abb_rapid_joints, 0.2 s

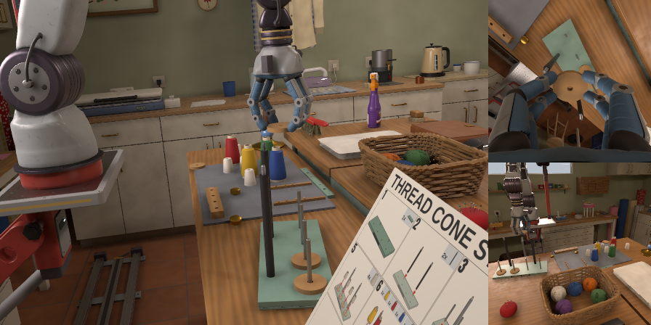R joints 9 20 119 1 42 31, 669 -70 284, 0 1 -100, 77 -64 0, 37, tips 19 -26 146, 18 27 146, -18 31 146, -18 -30 146. Torso joints 523. Base. Camera 486 -947 458, 11 96 -27, 99 -14 -8
MoveAbsJ [9.0,19.6,118.8,0.5,41.6,30.7], vmax, fine, tool0;
g_MoveTo 37.0;
Set_thumb [18.8,-26.0,146.1];
Set_index [18.4,27.0,146.2];
Set_middle [-18.4,30.6,146.2];
Set_ring [-18.4,-29.9,146.5];
Set_torso [523.4];
Set_base [0.0,0.0,0.0];

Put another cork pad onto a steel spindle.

MoveAbsJ [11.9,23.8,118.3,0.0,37.8,27.4], vmax, fine, tool0;
g_MoveTo 22.3;
Set_thumb [18.6,-19.9,144.2];
Set_index [18.4,17.7,143.8];
Set_middle [-18.4,19.7,143.7];
Set_ring [-18.4,-19.8,144.1];
